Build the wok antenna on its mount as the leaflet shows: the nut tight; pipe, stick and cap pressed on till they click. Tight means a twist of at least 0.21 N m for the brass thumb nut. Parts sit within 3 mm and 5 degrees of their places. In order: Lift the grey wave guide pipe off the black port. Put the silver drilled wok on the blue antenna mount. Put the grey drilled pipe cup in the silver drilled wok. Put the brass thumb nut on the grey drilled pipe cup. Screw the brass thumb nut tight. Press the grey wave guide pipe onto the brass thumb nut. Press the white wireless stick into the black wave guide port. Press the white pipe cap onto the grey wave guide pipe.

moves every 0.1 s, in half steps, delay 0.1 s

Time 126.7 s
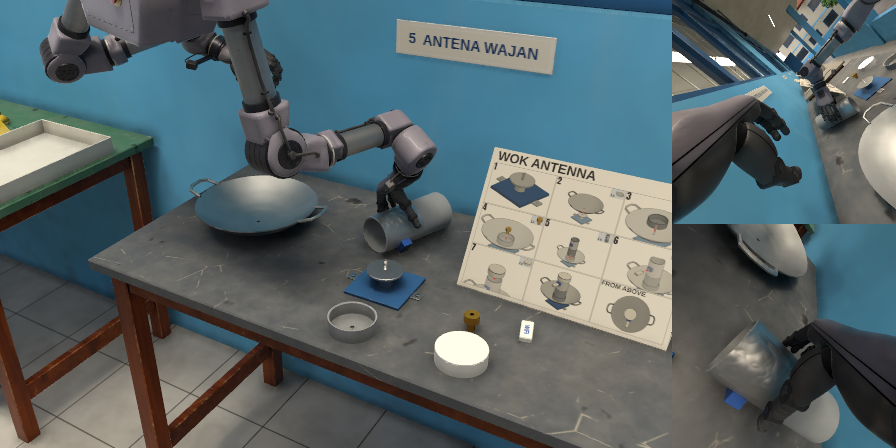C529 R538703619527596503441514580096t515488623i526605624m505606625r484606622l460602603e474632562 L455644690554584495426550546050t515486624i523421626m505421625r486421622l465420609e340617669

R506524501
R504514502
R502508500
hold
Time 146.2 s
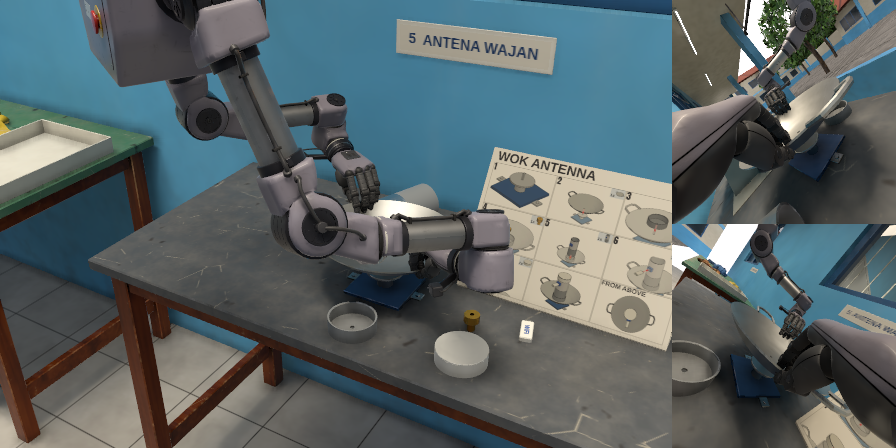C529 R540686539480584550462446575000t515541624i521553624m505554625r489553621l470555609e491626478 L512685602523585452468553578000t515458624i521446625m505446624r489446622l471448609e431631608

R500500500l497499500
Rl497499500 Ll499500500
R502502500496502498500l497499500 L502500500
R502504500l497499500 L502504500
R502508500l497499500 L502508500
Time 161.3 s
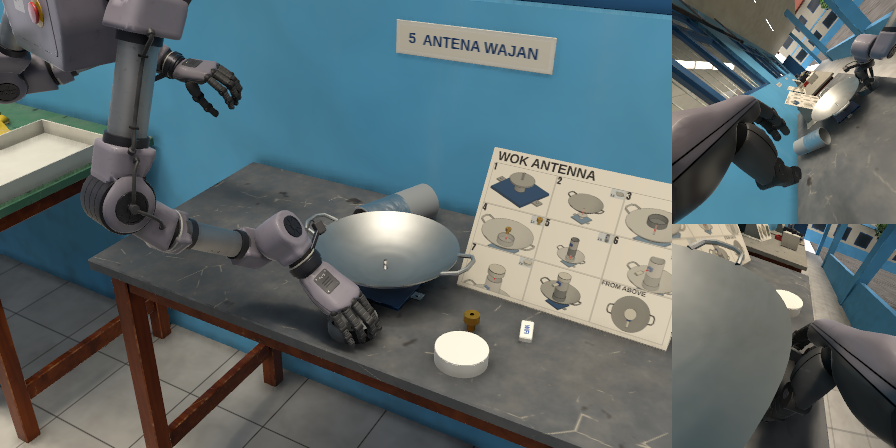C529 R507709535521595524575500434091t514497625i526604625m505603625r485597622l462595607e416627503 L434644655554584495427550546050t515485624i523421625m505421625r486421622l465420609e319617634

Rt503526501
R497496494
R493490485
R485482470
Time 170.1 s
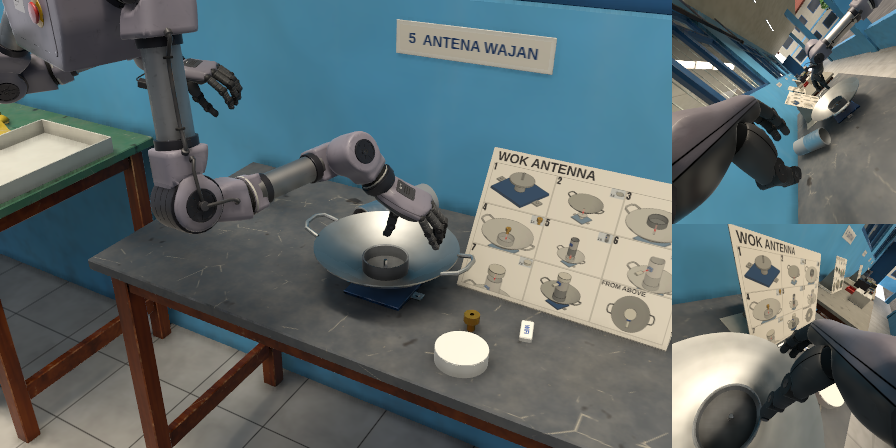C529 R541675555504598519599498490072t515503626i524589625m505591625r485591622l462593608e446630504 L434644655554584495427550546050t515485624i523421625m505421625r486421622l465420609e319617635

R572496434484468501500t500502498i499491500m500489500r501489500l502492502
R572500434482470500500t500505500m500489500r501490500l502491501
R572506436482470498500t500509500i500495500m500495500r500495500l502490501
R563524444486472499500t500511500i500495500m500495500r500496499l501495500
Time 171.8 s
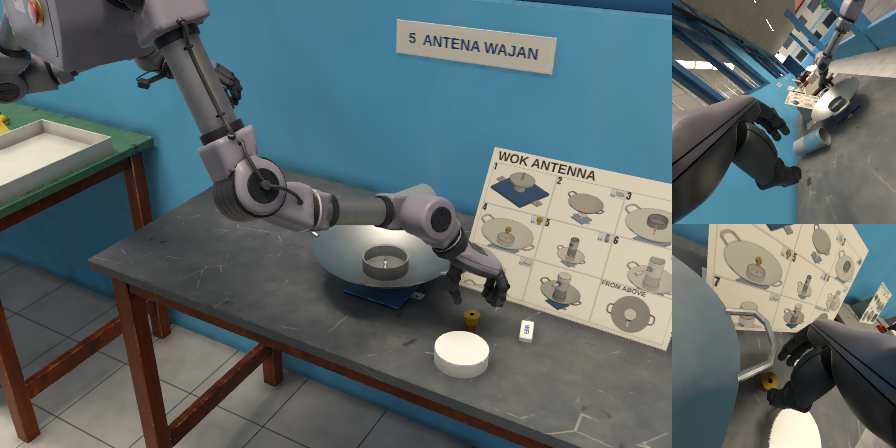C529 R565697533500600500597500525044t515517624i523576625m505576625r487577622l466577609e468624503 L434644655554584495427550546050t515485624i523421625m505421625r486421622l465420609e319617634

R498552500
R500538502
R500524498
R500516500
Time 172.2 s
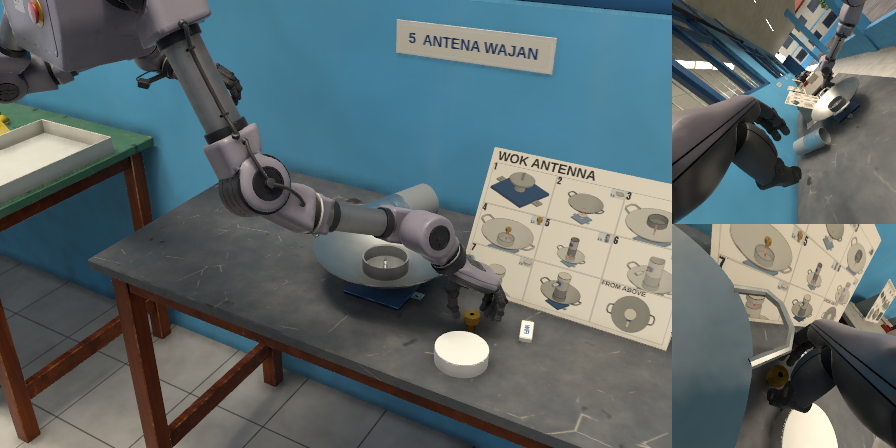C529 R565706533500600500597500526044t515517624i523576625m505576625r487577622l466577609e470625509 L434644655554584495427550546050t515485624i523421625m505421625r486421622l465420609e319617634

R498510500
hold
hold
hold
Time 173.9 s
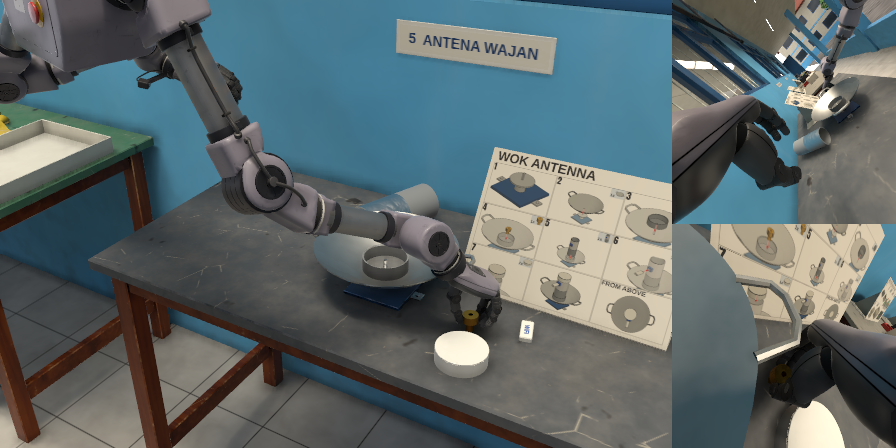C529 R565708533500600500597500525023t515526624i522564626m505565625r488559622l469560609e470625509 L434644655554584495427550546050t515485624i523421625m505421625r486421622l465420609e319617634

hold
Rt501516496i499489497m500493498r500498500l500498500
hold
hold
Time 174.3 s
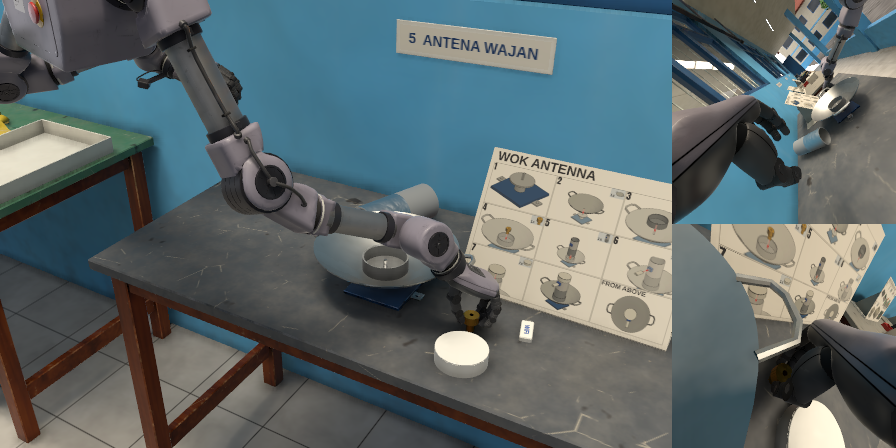C529 R565708533500600500597500525021t514528624i522563626m505565626r488558622l469559609e470625509 L434644655554584495427550546050t515485624i523421625m505421625r486421622l465420609e319617634

Ri499490497
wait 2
R507496495
R511488489
R520474484
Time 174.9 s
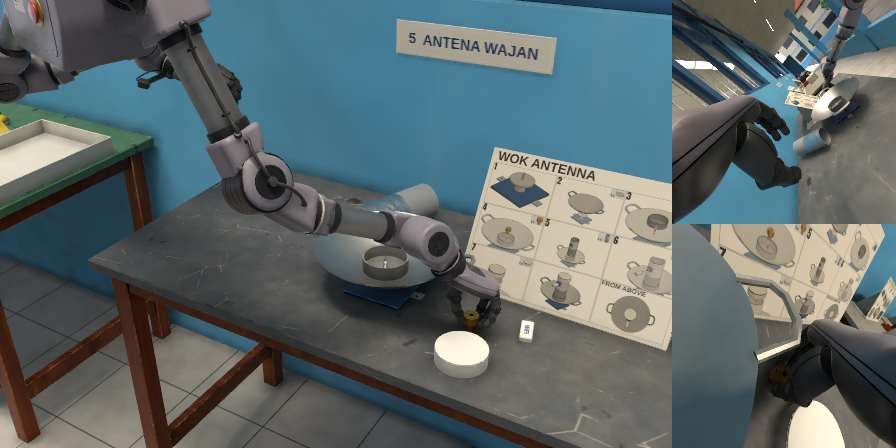C529 R565707532500600500597500525021t514527624i522563626m505564626r488557622l470558609e471624509 L434644655554584495427550546050t515485624i523421625m505421625r486421622l465420609e319617634

R522458480
R518432482
R511410487
R505398494
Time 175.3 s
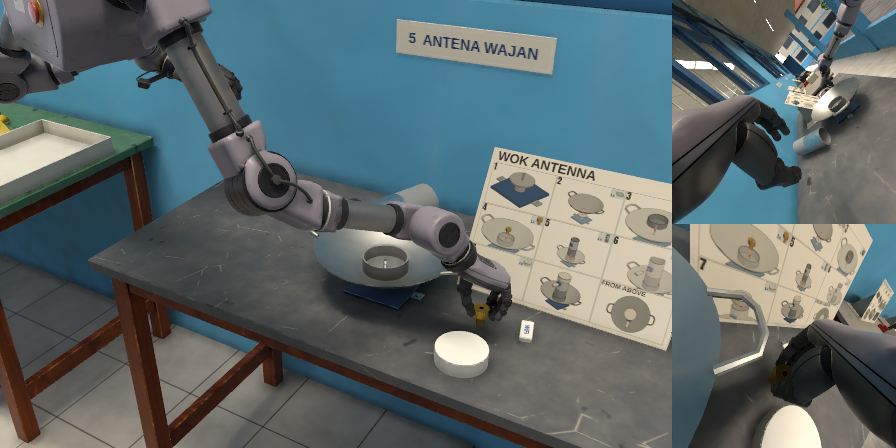C529 R569696529500600500597500525021t514528624i522563626m505564626r488557622l470558609e471621500 L434644655554584495427550546050t515485624i523421625m505421625r486421622l465420609e319617635

R498398504500496500500
R480404520500488500500t503516496m500493497
R463418535500480502500
R443440553502472502500
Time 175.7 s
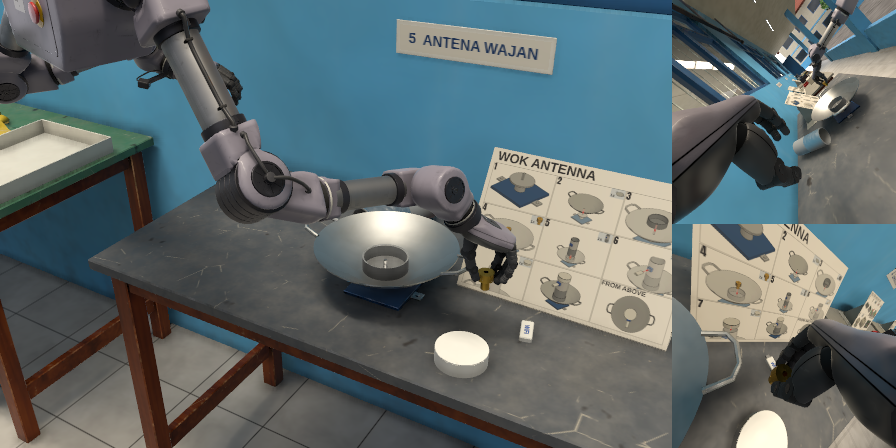C529 R567676531501600500595499530021t515527624i522563626m505564626r488557622l470558609e470615487 L434644655554584495427550546050t515485624i523421625m505421625r486421622l465420609e319617635

R434460562502468502500
R429476568500464502500
R427484570500462502500
R427500570502462500500
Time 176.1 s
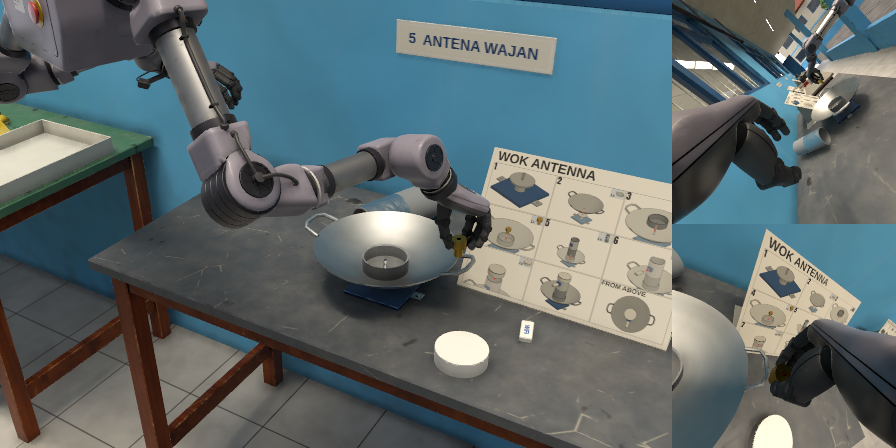C529 R554669543500600499586500551021t515527624i522563626m505564625r488557622l470558609e465616484 L434644655554584495427550546050t515485624i523421625m505421625r486421622l465420609e319617634

R427516570502462500500
R427534570502464502500
R431542568500466502500
R434548564500466500500
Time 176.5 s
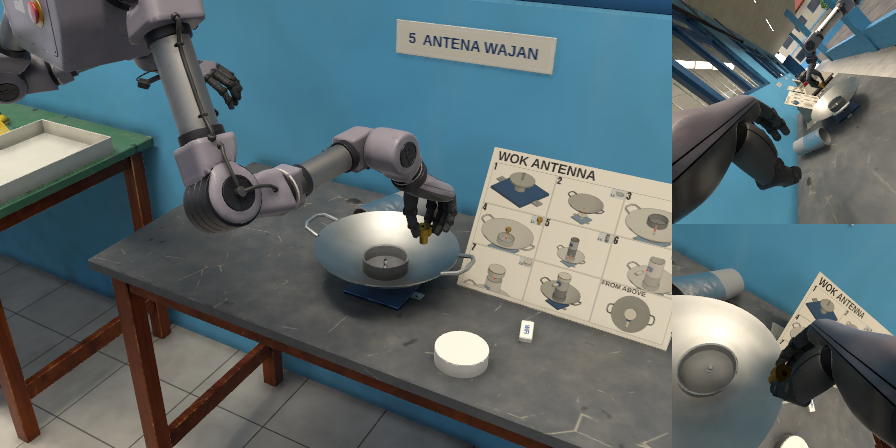C529 R539673557500600500570500571021t515527624i522563626m505564625r488557622l470558609e456624493 L434644655554584495427550546050t515485624i523421625m505421625r486421622l465420609e319617634

R436548560502466500500
R447540551502472502500
R462528537500480502500
R480516520500490500500
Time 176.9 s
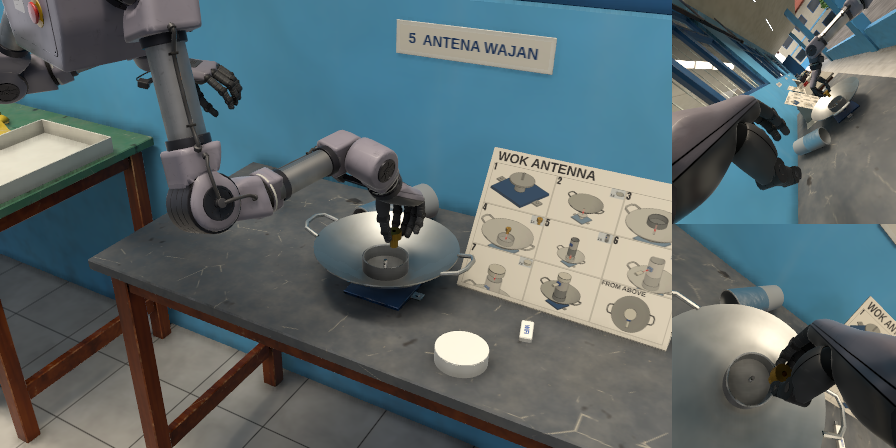C529 R527682569500600500553500585021t515527624i522563626m505564625r488557622l470558609e448629504 L434644655554584495426550546050t515485624i523421625m505421625r486421622l465420609e319617634

R491508507500496500500
R498502500
hold
hold
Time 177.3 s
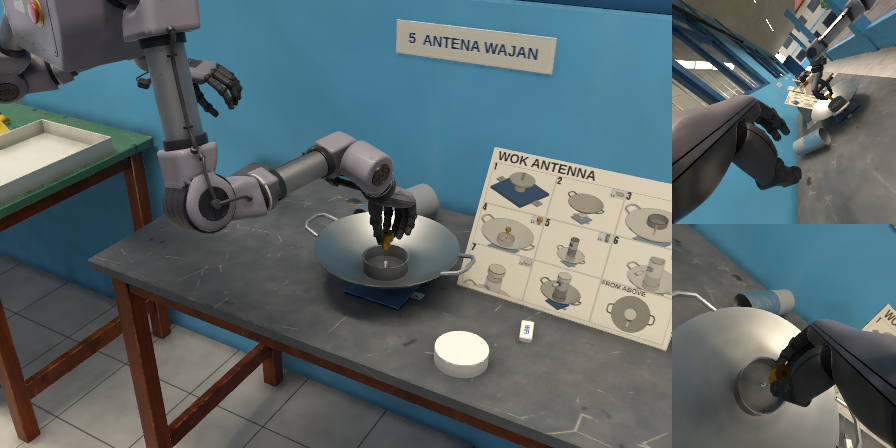C529 R525683570500600500551500586021t515527624i522563626m505564625r488557622l470558609e447630505 L434644655554584495427550546050t515485624i523421625m505421625r486421622l465420609e319617634

hold
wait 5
R500512502
R500524504498500500500
R500528504
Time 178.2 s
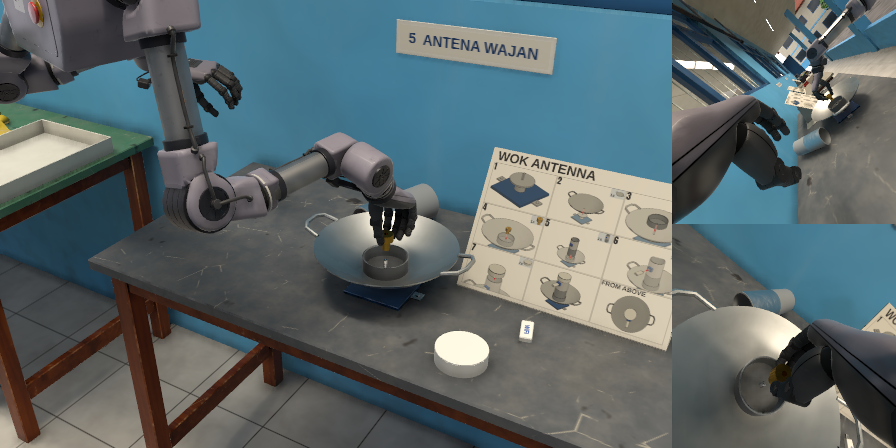C529 R525686570500600499551501586021t515527624i522563626m505564625r488557622l470558609e447630506 L434644655554584495427550546050t515485624i523421625m505421625r486421622l465420609e319617634

R500522502498500500500
R500516500
R500510500
hold
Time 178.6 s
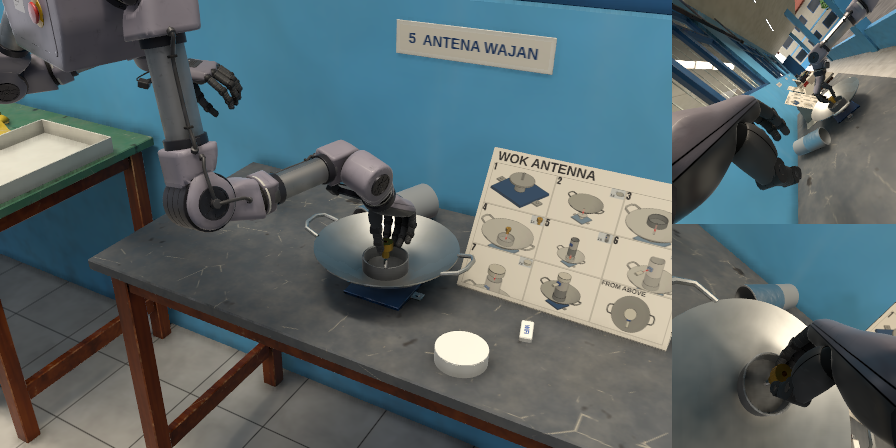C529 R525689571500600498551501586021t515527624i522563626m505564625r488557622l470558609e446631508 L434644655554584495427550546050t515485624i523421625m505421625r486421622l465420609e319617634

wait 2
R498500500t501516496
R498502500
R498506500
R500510500
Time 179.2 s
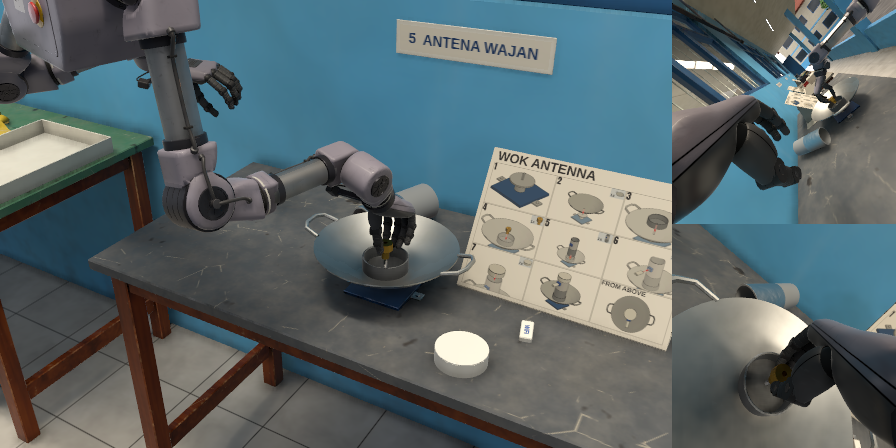C529 R525690571500600498551501586021t515527624i522563626m505564625r488557622l470558609e446631508 L434644655554584495427550546050t515485624i523421625m505421625r486421622l465420609e319617634

R500510500
R500512500
R500512500
R500512500
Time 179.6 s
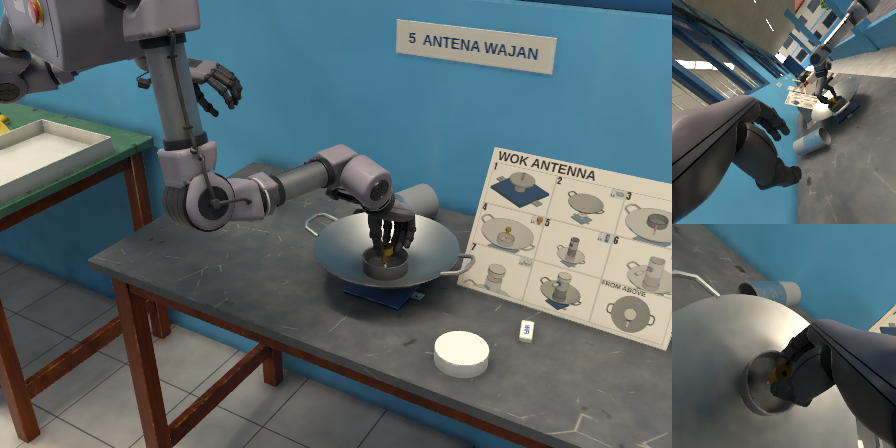C529 R525692571500600498551501586021t515527624i522563626m505564625r488557622l470558609e446631509 L434644655554584495427550546050t515485624i523421625m505421625r486421622l465420609e319617634

R500512500
R500512500
R500508498
R500500500
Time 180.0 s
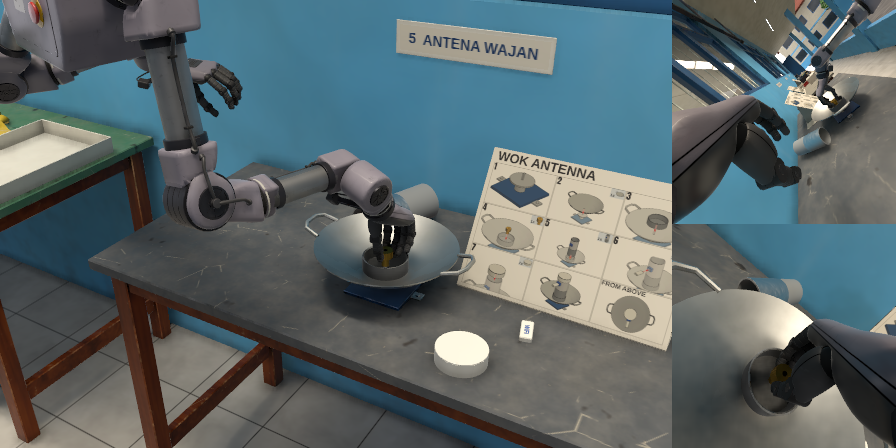C529 R525694571500600499551501586021t515528624i522563626m505564625r488557622l470558609e446631510 L434644655554584495427550546050t515485624i523421625m505421625r486421622l465420609e319617634

hold
R500500498
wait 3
R500500498502504500500
R502500496504510500500t502518494i499489496
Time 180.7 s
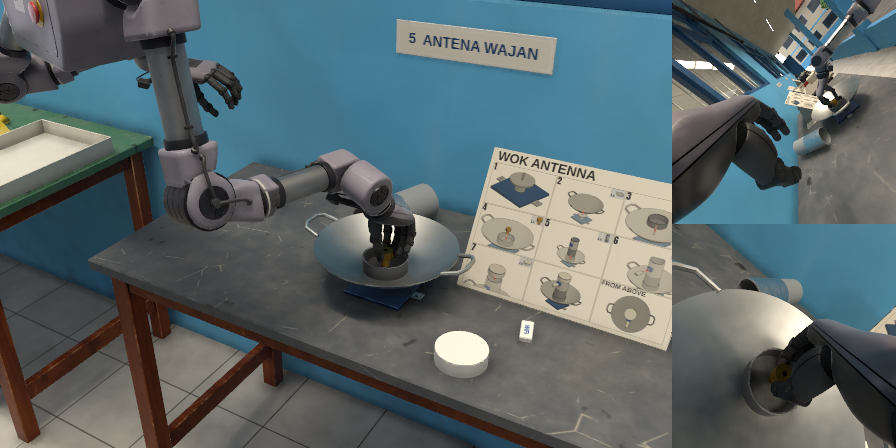C529 R525694571500600499552501586021t514528624i522563626m505564625r488557622l470558609e446631509 L434644655554584495427550546050t515485624i523421625m505421625r486421622l465420609e319617634

R502500496502524500500m500492497
R502500496500540498500
R502500498498566500500
R502500496500588500500
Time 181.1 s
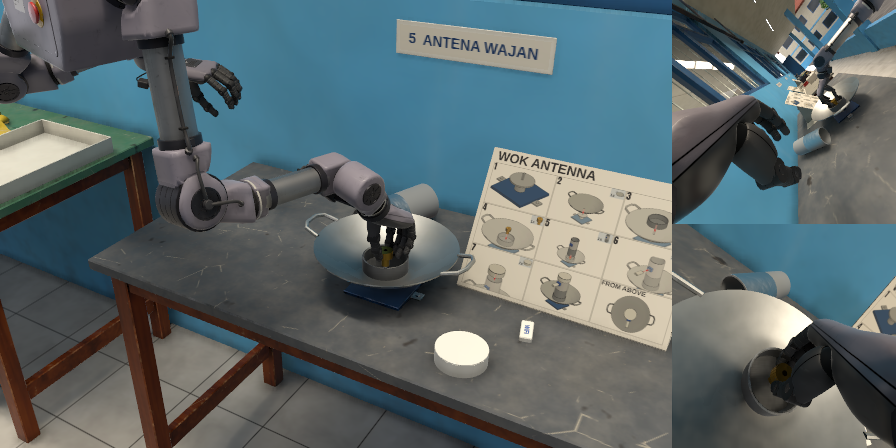C529 R525694571499600500573500568021t515528624i522564626m505565625r488557622l470558609e440632513 L434644655554584495427550546050t515485624i523421625m505421625r486421622l465420609e319617634

R500500498498600500500
R500500498498604498500
R500500498498606498500
R500500496498606500500
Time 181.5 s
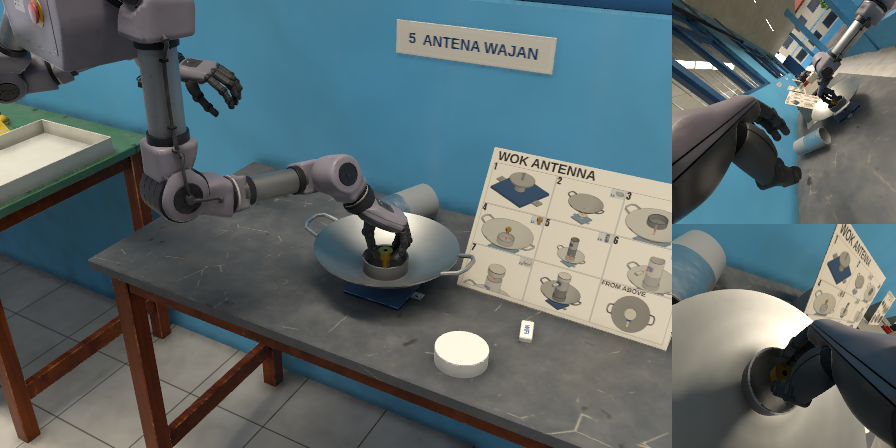C529 R526694571500600501600500504021t515528624i522564625m505565626r488557622l470558609e432634527 L434644655554584495427550546050t515485624i523421625m505421625r486421622l465420609e319617634

R500500496498606500500
R498500496498602500500
R498500498498604500500
R498500498498604502500
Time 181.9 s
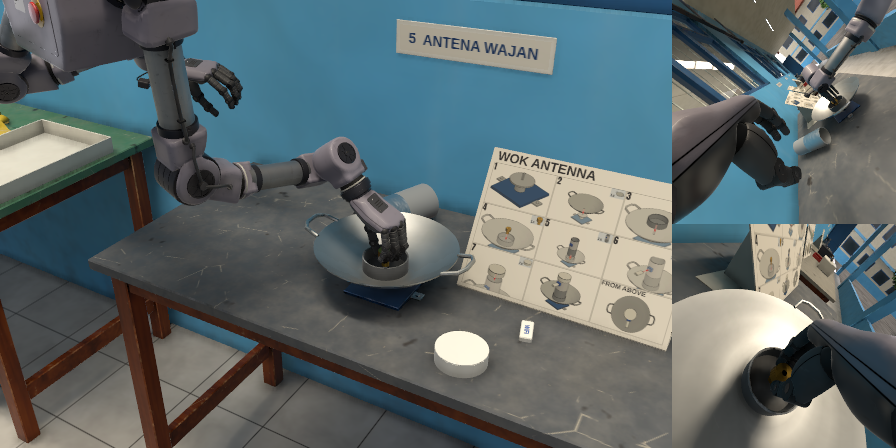C529 R526694571500600501576500435021t515528624i522564625m505565625r488557622l470558609e438632543 L434644655554584495427550546050t515485624i523421625m505421625r486421622l465420609e319617634

R498500498498604502500
R496500498498600502500
R496500498498580502500
R496500498500556502500
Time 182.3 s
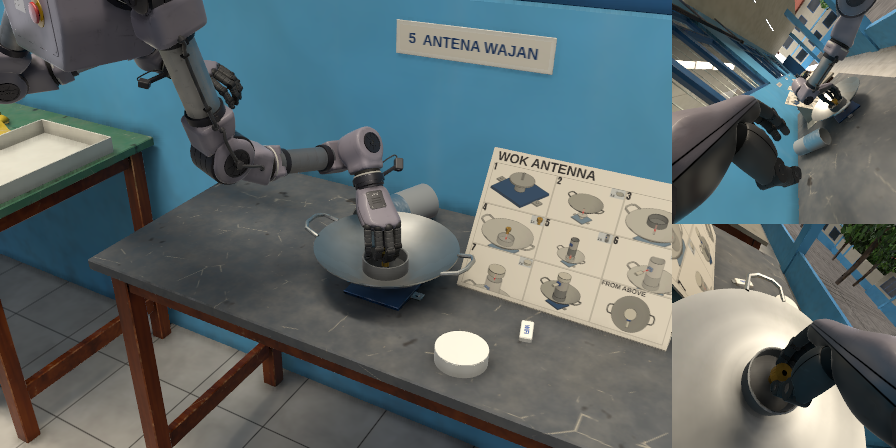C529 R526694570501600500520500402021t515528624i522563625m505565625r488557622l470558609e453628554 L434644655554584495427550546050t515485624i523421625m505421625r486421622l465420609e319617634

R496500500500530502500
hold
hold
R498500500500500500500
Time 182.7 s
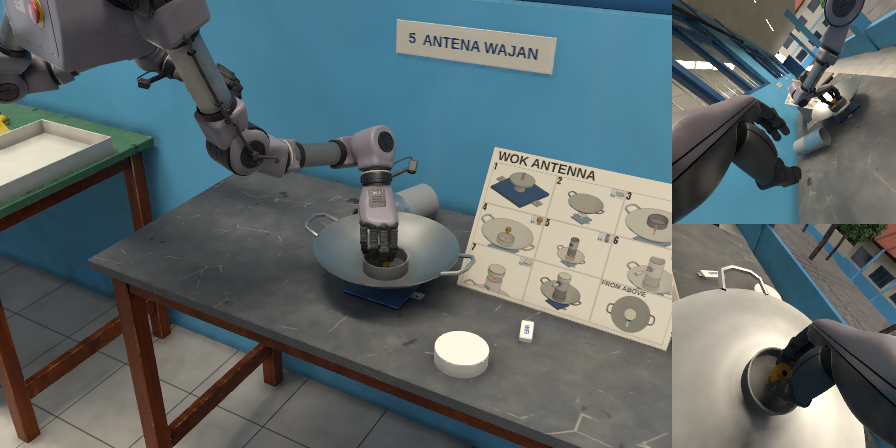C529 R526694570500600500506500400021t515528624i522563625m505564625r488557622l470558609e456627555 L434644655554584495427550546050t515485624i523421625m505421625r486421622l465420609e319617634

hold
hold
hold
R496500500502496500500t500515496i499490497m500493497
R496500500502494500500t500506499i500496499m500497499
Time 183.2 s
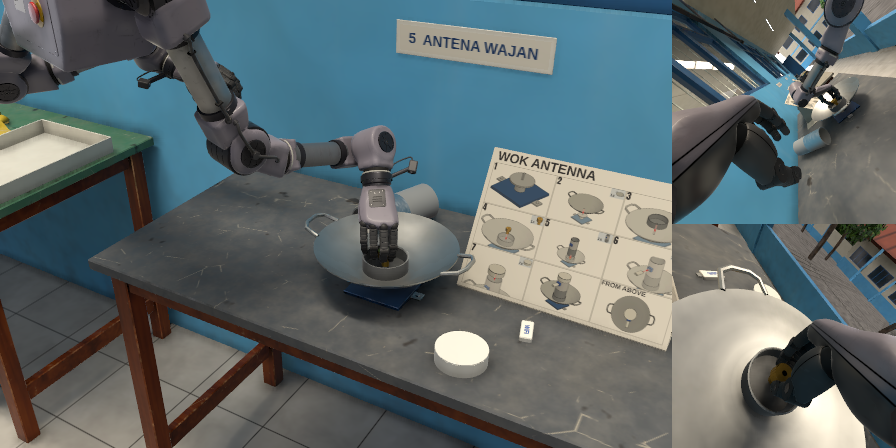C529 R526694570500600500506500400021t515528624i522563625m505564625r488557622l470558609e456627555 L434644655554584495427550546050t515485624i523421625m505421625r486421622l465420609e319617634

R496500500500490500500t500499500i500501500m500501500
R496500500500486502500r500501500l500501500
R496502502502474502500i500501500m500501500r500502500
R498502500502458500500t499500500i500501500m500501500l500502500
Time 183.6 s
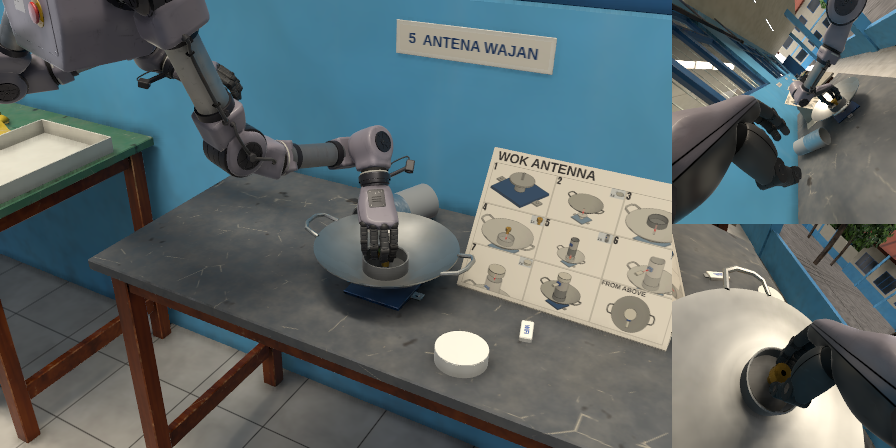C529 R526694570500600500515500401025t516526624i522566626m505566626r488558622l469559609e454628554 L434644655554584495427550546050t515485624i523421625m505421625r486421622l465420609e319617634

R498502500502428500500t499499500i500502500m500503500r500503500l499503500
R500502500500402498500t499495500i501506500m500506500r499507500l498507500
R500500500500386498500t500495500i501507499r499510500l498508500
R500498500502384498500t500497500i500505500r499511500l498509500
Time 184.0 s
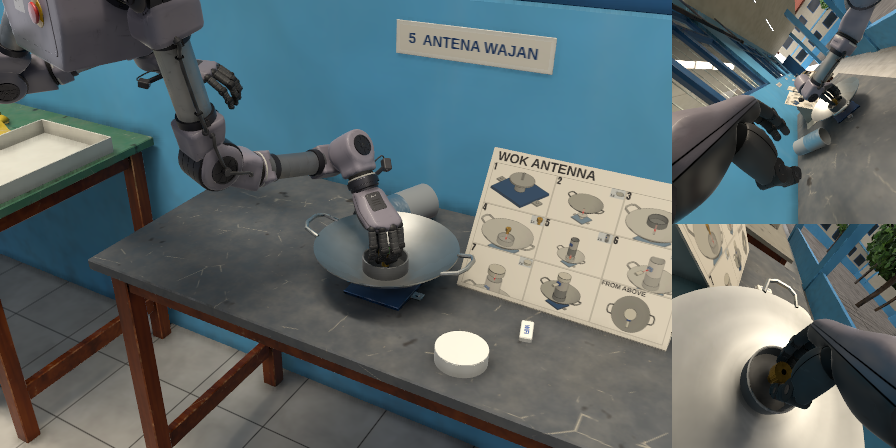C529 R525695570499600500569500427034t515522624i523571626m505571626r488565622l468565609e441632545 L434644655554584495427550546050t515485624i523421625m505421625r486421622l465420609e319617634

R500498500502382498500i500501500l498508500
R502498498502382498500l499505500
R502496500502384498500
R502494500502384496500
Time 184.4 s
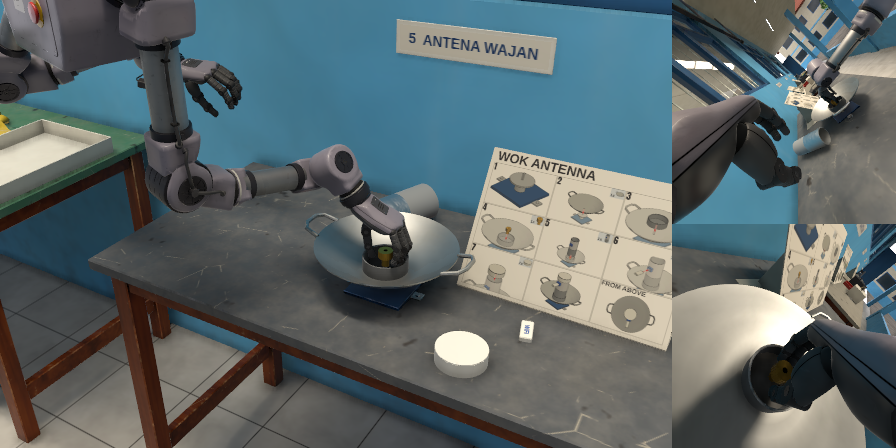C529 R525695570498600499600502499036t515521624i523572626m505572626r487572622l467573609e433634529 L434644655554584495427550546050t515485624i523421625m505421625r486421622l465420609e319617635

R502494500502382496500
R502496498504382496500
R504494500504382498500
R504494502504382498500
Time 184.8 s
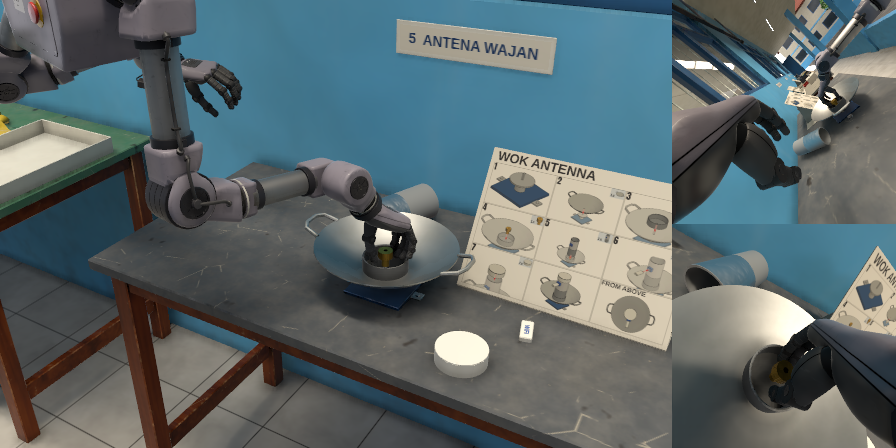C529 R525695570499600499570502571035t515521624i523572626m505572626r487572622l467573609e441632512 L434644655554584495427550546050t515485624i523421625m505421625r486421622l465420609e319617635

R502492502504382498500
R502494502504384500500
R502494502502382500500
R504494502504386500500
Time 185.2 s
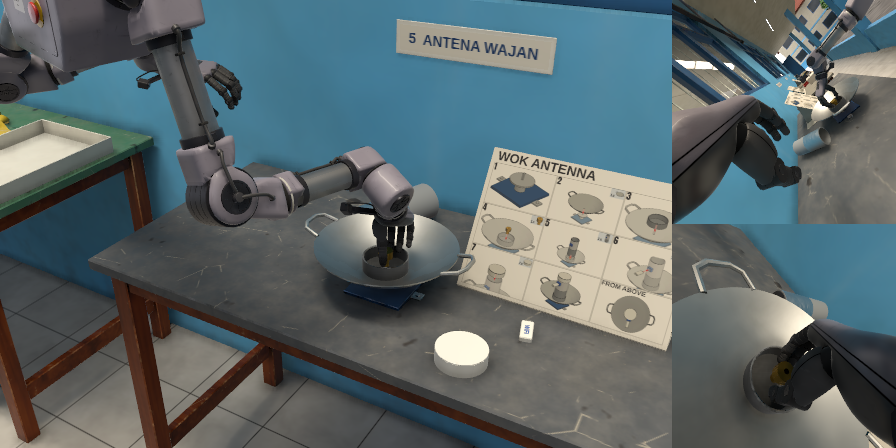C529 R525695570500600498495502600035t515521624i523572626m505572626r487572622l467573609e461628509 L434644654554584495427550546050t515485624i523421625m505421625r486421622l465420609e319617634

R502496502504386500500
R504498502502382500500
R504496504502384500500
R502496504502386500500
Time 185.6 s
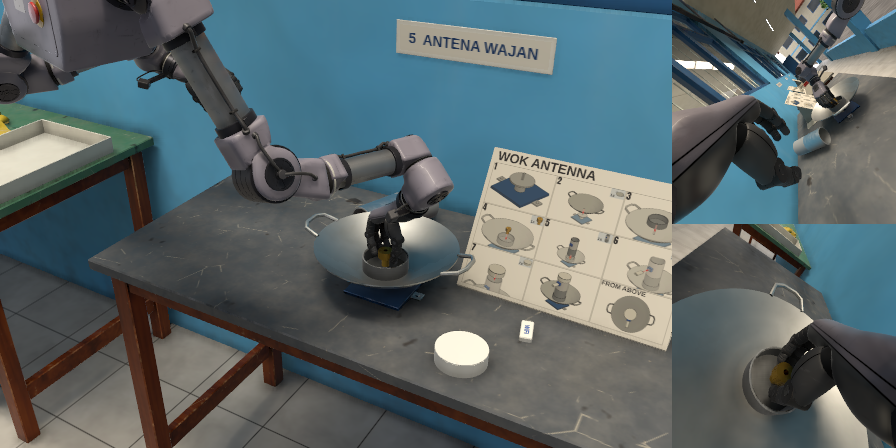C529 R525695570500600500425500567035t515521624i523572626m505572626r487572622l467573609e476624526 L434644655554584495427550546050t515485624i523421625m505421625r486421622l465420609e319617634

R500496502502410500500
R500498502500438500500
R500500500498468500500
R502500502
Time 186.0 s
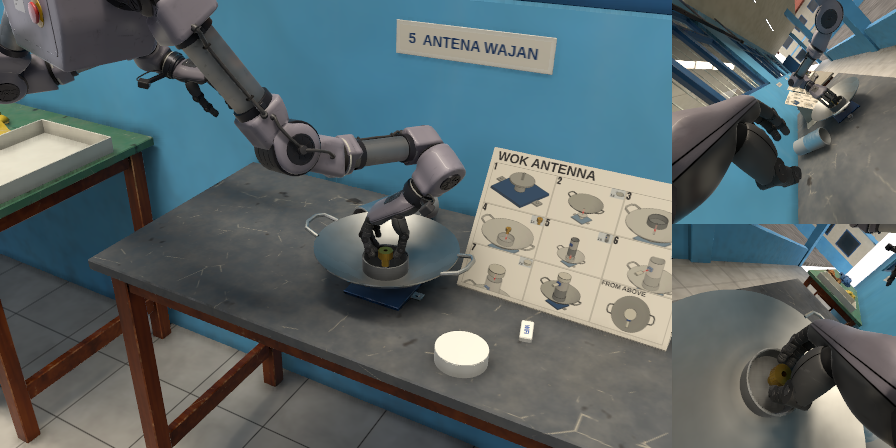C529 R525694570499600500403499525035t515521624i523572626m505572626r487572622l467573609e481620540 L434644655554584495427550546050t515485624i523421625m505421625r486421622l465420609e319617634

R502500502500498498500
hold
hold
Rt500502500i500498500m500498500r500498500l500498500
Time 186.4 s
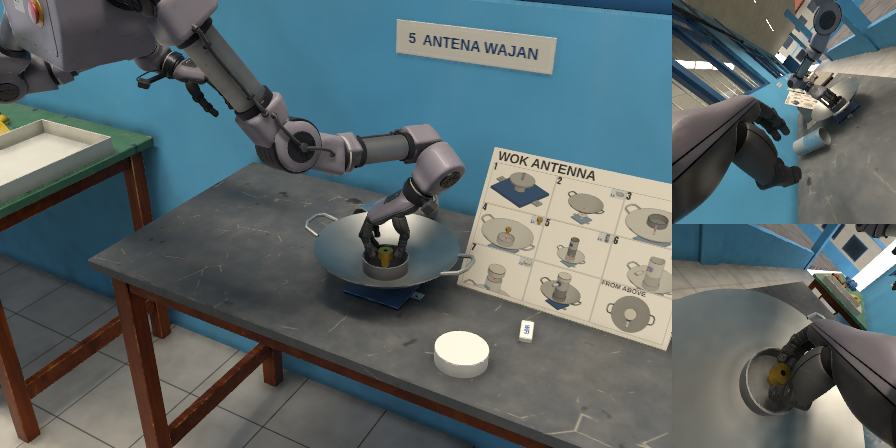C529 R525694571500600500403500525035t515521624i523572626m505572626r487572622l467573609e481620540 L434644655554584495427550546050t515485624i523421625m505421625r486421622l465420609e319617634

R500500500500502500500t500505500i499494500m500494500r500494500l501495500
hold
R500500498500502500500t500504501i499494500m500494500r501494500l501495500
R500500500500502500500t500504501i499494500m500494500r501494500l501495500
R500500500500504500500t500499500i500496500m500494500r501494500l501495500
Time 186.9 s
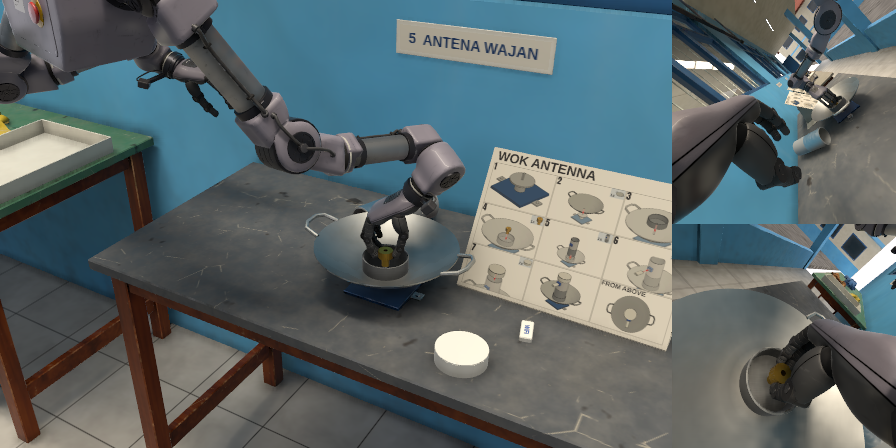C529 R526694570500600500403500526025t515526625i522566626m505565626r488565622l468567610e480621540 L434644655554584495427550546050t515485624i523421625m505421625r486421622l465420609e319617634

R500500500500506500500t500503499i500498499m500499499r501494500l501494500
R502502500500510500500t501511497i500495498m500499498l501494500
R502500498500524500500t502519495i499492497m500497498
R500500500500542500500t502523493i499489496m500495498
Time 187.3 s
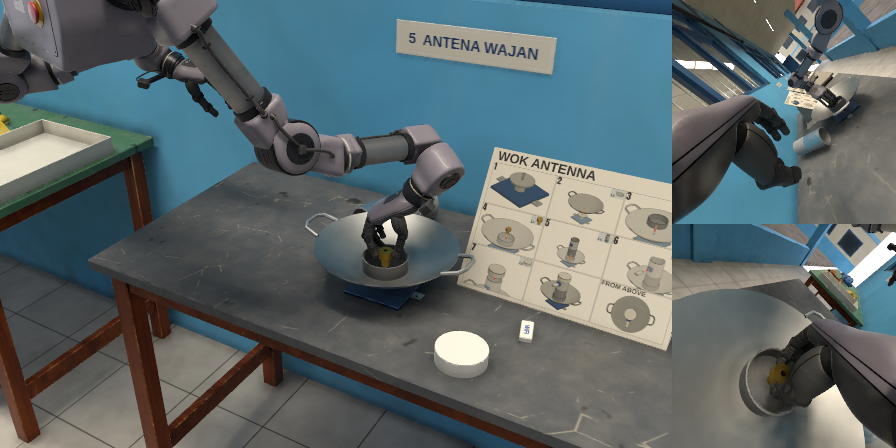C529 R526694571500600500405500531022t515527624i522565625m505564625r488559622l469560610e480621538 L434644655554584495427550546050t515485624i523421625m505421625r486421622l465420609e319617634

R498500498500570500500t502521494i499488496
R500500500500596500500t504520494m500494498r500499500
R498500500500610500500
R498500500502614500500
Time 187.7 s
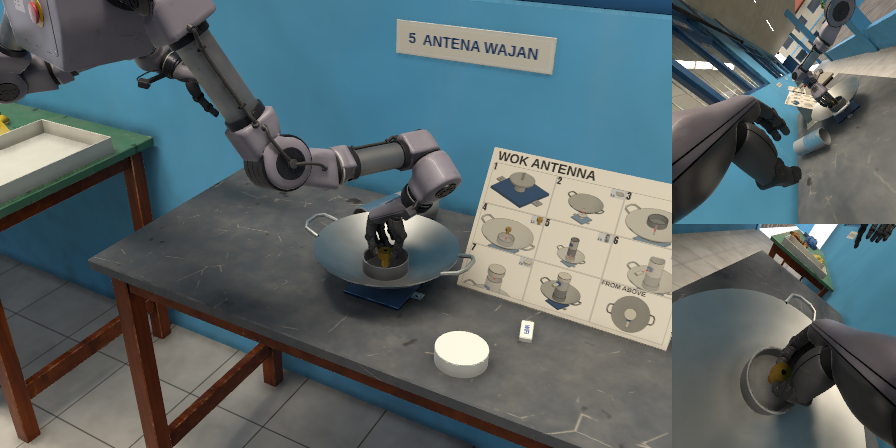C529 R526694570500600499435501576021t513528624i522565625m505564625r488558622l470559609e472625521 L434644655554584495427550546050t515485624i523421625m505421625r486421622l465420609e319617635

R498500500502614500500
R498500500502614500500
R498500500502616498500
R498500500500614498500
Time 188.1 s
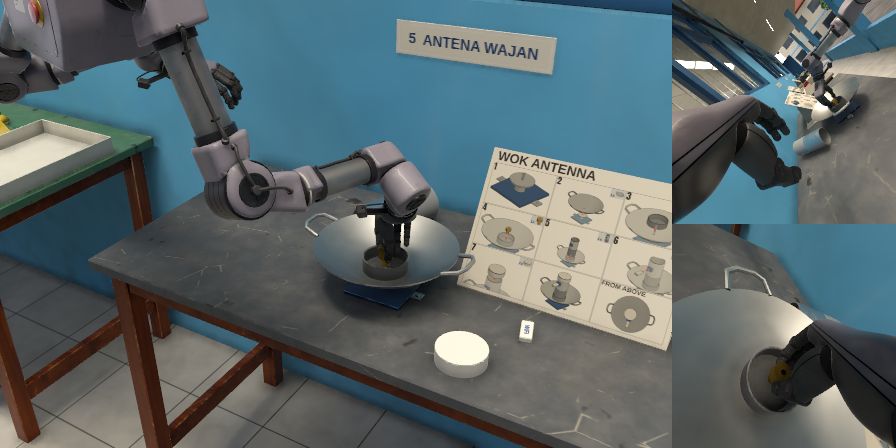C529 R526694570499600499509501600021t514529624i522565625m505564625r488558622l470559609e456629507 L434644655554584495427550546050t515485624i523421625m505421625r486421622l465420609e319617635

R498500500500614498500
R498500500500614498500
R498500500498614498500
R498500502498614498500
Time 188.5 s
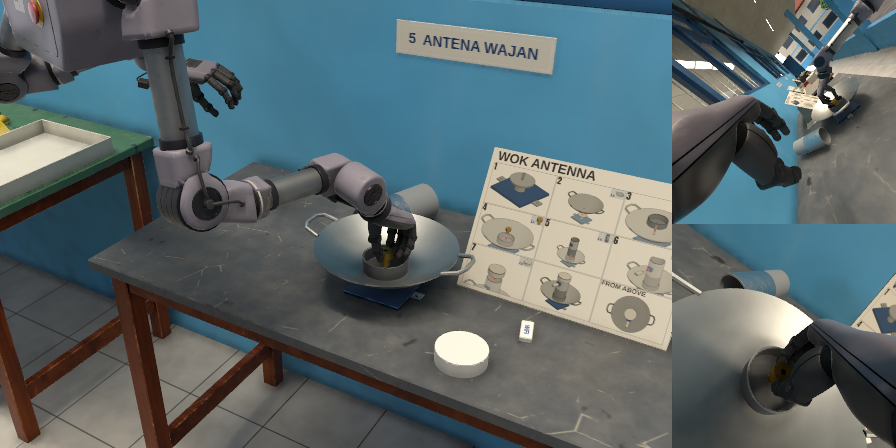C529 R526694570499600501578500562021t514529624i522565625m505564625r488558622l470559609e437633516 L434644655554584495427550546050t515485624i523421625m505421625r486421622l465420609e319617634

R500500502498614498500
R500500502498614500500
R500500502498614500500
R500500502496618500500
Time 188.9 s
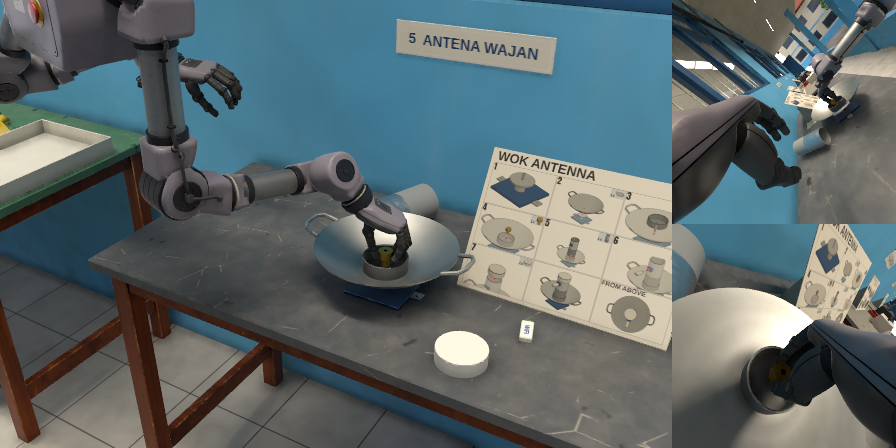C529 R525694570499600501599501487020t514529624i522565625m505564625r488558622l470559609e433633533 L434644655554584495427550546050t515485624i523421625m505421625r486421622l465420609e319617634

R500500502496614500500
R500500500498614500500
R500500500498616500500
R500498500498612502500
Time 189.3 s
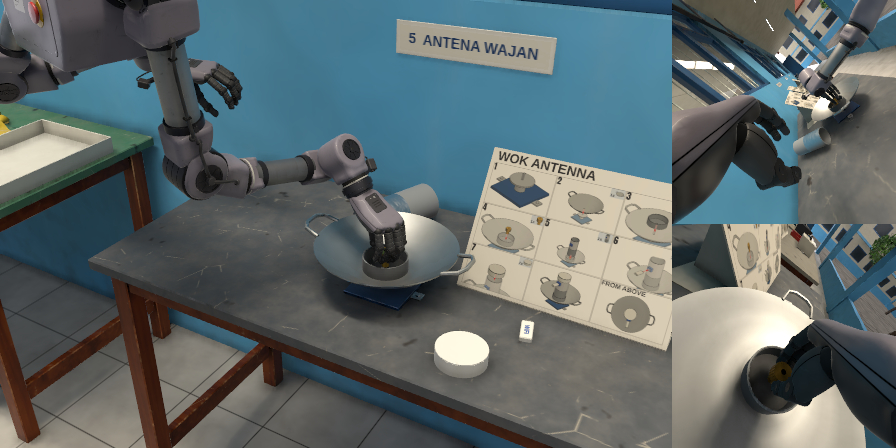C529 R525694570501600502559501419020t514529624i522565625m505563625r488558622l470559609e445631548 L434644655554584495427550546050t515485624i523421625m505421625r486421622l465420609e319617634

R500498500498586502500t505519494i499487496
R500498500498560502500
R500498500498530502500
R502498500498512502500
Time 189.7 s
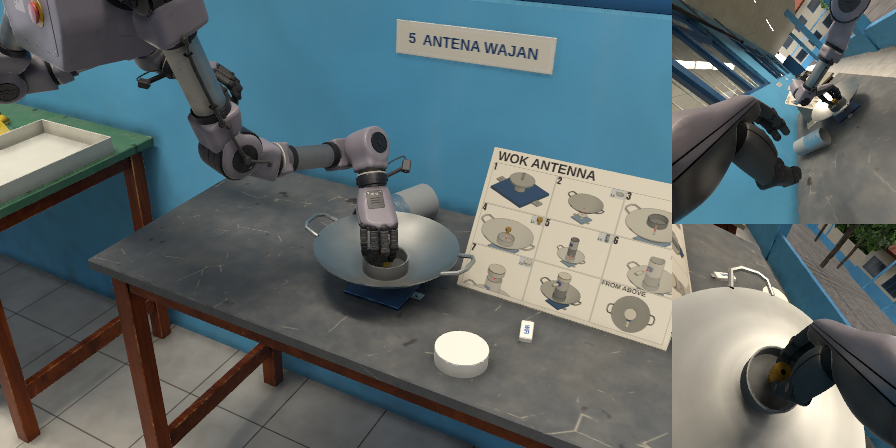C529 R525694570501600501509500400021t516529624i522565625m505563625r488558622l470559609e455627555 L434644655554584495427550546050t515485624i523421625m505421625r486421622l465420609e319617634

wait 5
R502498498
hold
hold
R502498498500498500500t501510498i499493499m500497499
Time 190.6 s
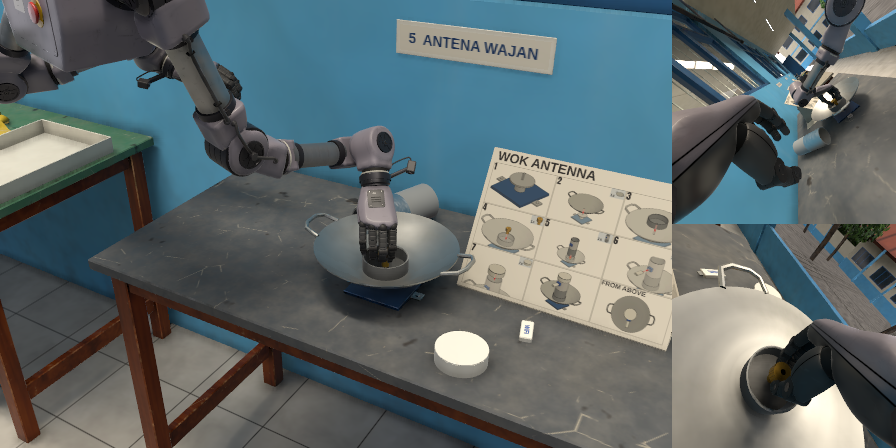C529 R525694570500600500507500400021t516528624i522565625m505563625r488558622l470559609e456627555 L434644655554584495427550546050t515485624i523421625m505421625r486421622l465420609e319617634

R502500500500496500500t500501500i500500501m500499500
R502500500500494500500t500499500i500501500m500501500r500501500l500501500
R502500500500490500500
R502500500500476500500t500500499i500501499m500501500r500502500l500502500
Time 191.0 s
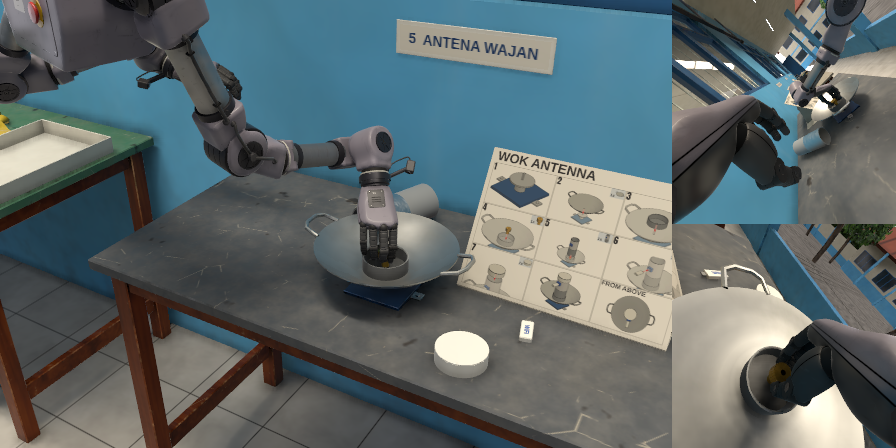C529 R526694570500600500511500401024t515526625i522567626m505564625r488558622l469559609e455627555 L434644655554584495427550546050t515485624i523421625m505421625r486421622l465420609e319617634

R500500500500460500500t501500500i500501500m500501500r500502500l500502500
R498502500502430500500t501496500i500505500m500505500r499506500l499505500
R500502500502404500500t500494500i501506500m500508499r499509500l498508500
R498502498500388498500t500495500i500504500m500508499r499511500l498511500
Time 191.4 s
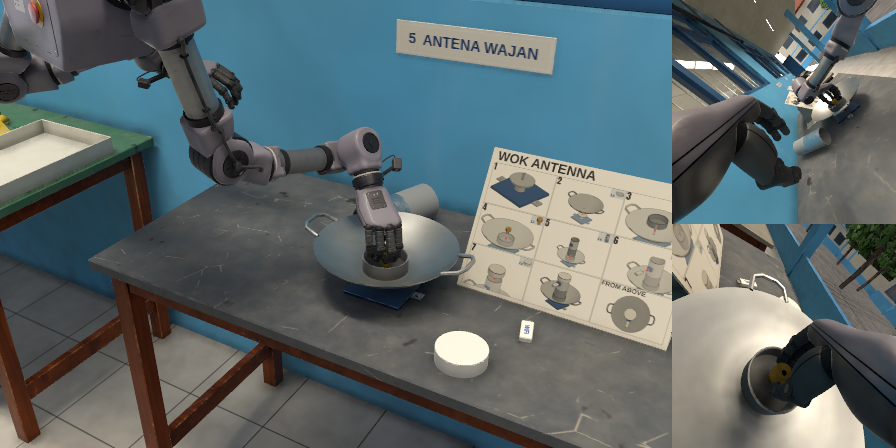C529 R526694571499600500554501416032t516523624i523571626m505569625r488564622l468564610e445631548 L434644655554584495427550546050t515485624i523421625m505421625r486421622l465420609e319617634

R498500498500386498500t499498500i500501500m500504500r499509500l498509500
R500500498502384498500m500500501
R500498498502386498500t500501500m500498500r500502500
R500498500502386498500t500501500
